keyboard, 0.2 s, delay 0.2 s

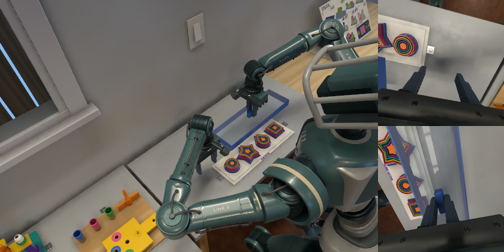R 173 861 893, 1 100 0, -66 0 75, 16. L -26 868 644, 1 100 0, -76 1 -65, 63. Base. Camera 963, -7 71 70, 99 10 0

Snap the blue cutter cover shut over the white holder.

R> a1 f4 s40 x7 L> a30 s21
